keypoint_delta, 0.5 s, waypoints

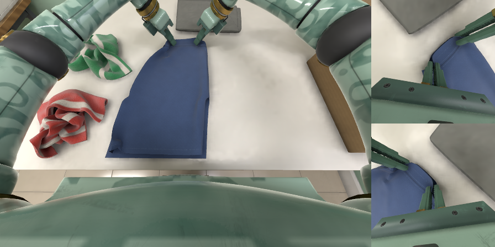R 50 342 491, -43 89 14, 56 15 81, 8. L -54 342 486, 44 89 14, 58 -16 -80, 6. Base. Head 0 69. Camera 362, 0 93 36, 100 0 0

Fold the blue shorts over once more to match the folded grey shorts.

R499502500504501504498499496 L500502502496501502502499493 B500501500 E500500
